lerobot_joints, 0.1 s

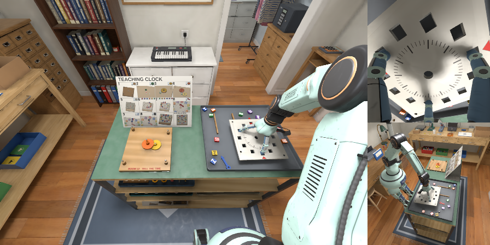R joints 21 33 104 7 33 -148, 475 -176 67, 8 0 -100, -53 85 -4, 142, tips 0 -87 144, 75 43 144, -75 43 144. Torso joints 304. Base. Head 0 50. Camera 47 210 702, 64 0 -77, 0 -100 0
{"j1.pos": 20.8, "j2.pos": 33.2, "j3.pos": 104.4, "j4.pos": 7.1, "j5.pos": 32.8, "j6.pos": -148.4, "grip.pos": 100, "thumb_x.pos": 0.0, "thumb_y.pos": -86.8, "thumb_z.pos": 143.7, "index_x.pos": 74.8, "index_y.pos": 43.2, "index_z.pos": 143.9, "middle_x.pos": -74.8, "middle_y.pos": 43.2, "middle_z.pos": 143.9, "t1.pos": 304.0, "forward.pos": 0.0, "left.pos": 0.0, "turn_left.pos": 0.0, "pan.pos": 0.0, "tilt.pos": 50.0}

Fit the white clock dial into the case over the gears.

{"j1.pos": 18.1, "j2.pos": 28.1, "j3.pos": 105.3, "j4.pos": 5.2, "j5.pos": 37.3, "j6.pos": -136.5, "grip.pos": 100, "thumb_x.pos": 0.0, "thumb_y.pos": -72.7, "thumb_z.pos": 148.5, "index_x.pos": 55.2, "index_y.pos": 32.2, "index_z.pos": 151.1, "middle_x.pos": -54.3, "middle_y.pos": 30.8, "middle_z.pos": 150.8, "t1.pos": 304.1, "forward.pos": -0.1, "left.pos": 0.0, "turn_left.pos": 0.0, "pan.pos": 0.1, "tilt.pos": 50.0}
